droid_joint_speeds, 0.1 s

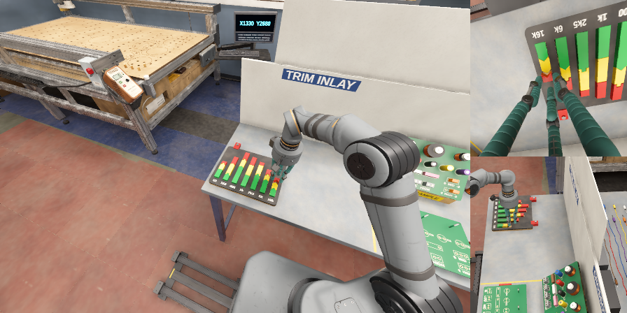R joints 56 -99 41 76 -20 74 -6, 466 172 44, -1 1 -100, -48 88 1, 27. Torso joints 698. Base. Camera 12 196 673, 60 23 -77, 35 -94 0

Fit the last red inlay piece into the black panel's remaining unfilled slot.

[0.04, -0.03, 0.07, 0.03, 0.04, -0.12, 0.04, 0.81, 0.000, 0.000, 0.000, 0.00]
